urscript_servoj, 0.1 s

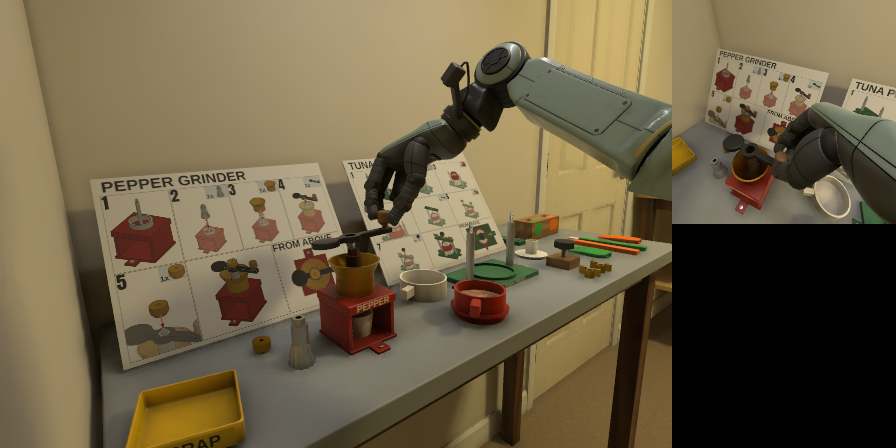R joints 10 -9 127 32 -85 1, 481 83 1048, -4 47 -88, 100 8 0, 12, tips 20 39 148, 31 71 150, 7 69 150, -13 48 73. Torso joints 804. Camera 40 459 1152, 83 -53 -20, -55 -84 -5
servoj([0.1804, -0.1516, 2.2251, 0.5507, -1.4853, 0.0238])
rq_move(228)
set_thumb([0.020, 0.039, 0.148])
set_index([0.031, 0.071, 0.150])
set_middle([0.007, 0.069, 0.150])
set_ring([-0.013, 0.048, 0.073])
set_torso([0.804])

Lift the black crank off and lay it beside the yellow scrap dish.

servoj([0.0941, -0.1307, 2.2610, 0.4971, -1.4956, 0.1211])
rq_move(255)
set_thumb([0.022, 0.062, 0.141])
set_index([0.029, 0.059, 0.146])
set_middle([0.007, 0.057, 0.145])
set_ring([-0.013, 0.050, 0.070])
